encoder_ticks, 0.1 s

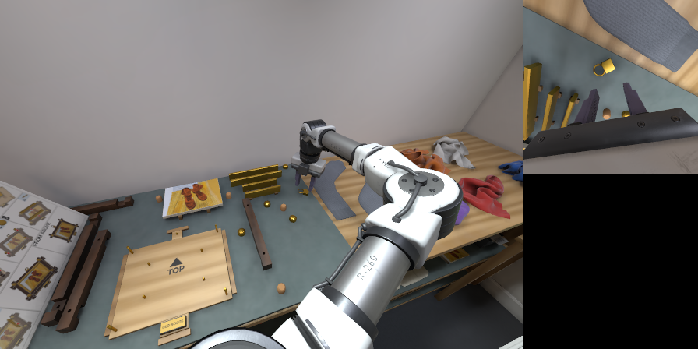R joints 72 106 -104 78 -71 81 53, 731 -345 922, -2 0 -100, -78 -63 2, 44. Torso joints 628. Base. Camera 252 -27 1430, 74 -23 -64, -30 -96 0
2872,3252,860,2934,1240,2971,2649,44,628,0,0,2048

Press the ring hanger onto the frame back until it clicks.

2874,3253,861,2937,1240,2970,2651,44,628,10,-13,2048
